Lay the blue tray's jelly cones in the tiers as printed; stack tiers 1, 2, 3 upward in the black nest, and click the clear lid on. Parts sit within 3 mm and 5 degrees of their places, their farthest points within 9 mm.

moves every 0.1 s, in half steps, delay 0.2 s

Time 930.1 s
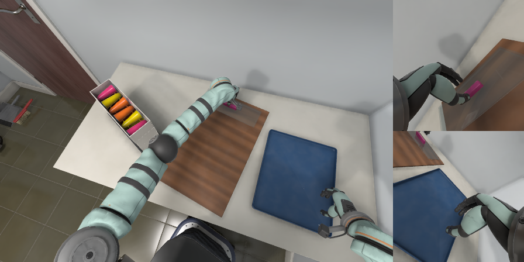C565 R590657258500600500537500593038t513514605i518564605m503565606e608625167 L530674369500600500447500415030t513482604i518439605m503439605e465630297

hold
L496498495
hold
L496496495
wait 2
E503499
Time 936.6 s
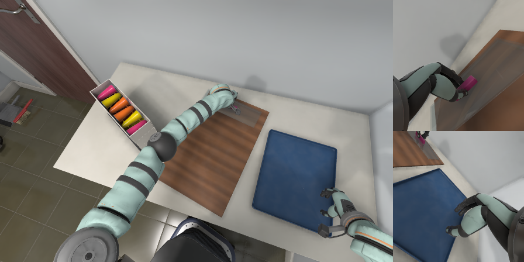C565 R590657258500600500537500593038t513514605i518564605m503565606e609625167 L530682369500600500448500415008t514472604i518451605m504451605e464628298

L497436495
L494420497
L485414495
L471414493
L453418491500504500500
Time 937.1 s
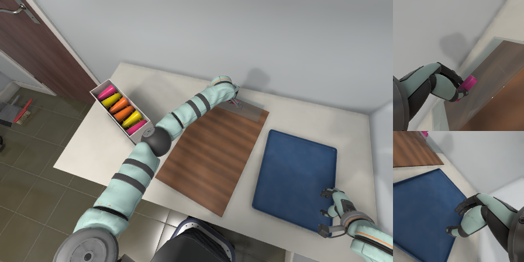C565 R590657258500600500537500593038t513514605i518564605m503565606e608625167 L529667368500600500448500415008t514472604i518451605m504451605e458622302

L439422489
L431428487498504500500
L427430486498506500500
L429434487
L435438488500504500500
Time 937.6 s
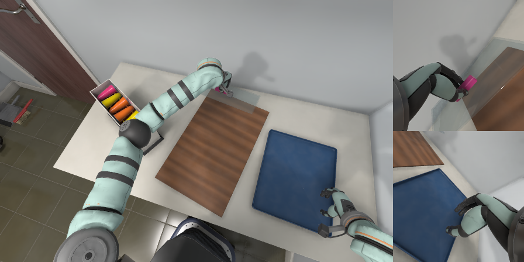C565 R590657258500600500537500593038t513514605i518564605m503565606e608625167 L515646366500600500445500416008t514472604i518451605m504451605e440618306

L449452488500504500500e455476502
L465466491
L478480496498502500500
L490488498
L496494497
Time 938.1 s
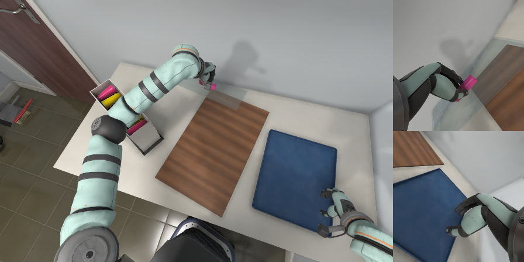C565 R590657258500600500537500593038t513514605i518564605m503565606e609625167 L501634364500600501442501418008t514472604i518451605m504452605e428613306

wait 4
L500496498
hold
L500496498
hold
hold
